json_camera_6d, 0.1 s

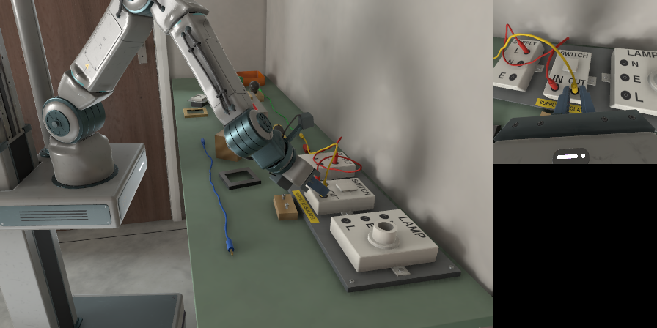R 154 50 857, 67 47 57, 43 38 -82, 18. Base. Camera 482, -1 -90 -43
{"arm": {"position": [0.154, 0.050, 0.857], "rotation": [0.605, -0.794, -0.055, 0.428, 0.383, -0.819], "gripper": 0.018}, "base": [0.000, 0.000, 0.000]}

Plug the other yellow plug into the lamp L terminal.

{"arm": {"position": [0.143, 0.038, 0.847], "rotation": [0.607, -0.793, -0.057, 0.424, 0.384, -0.820], "gripper": 0.018}, "base": [0.000, 0.000, 0.000]}
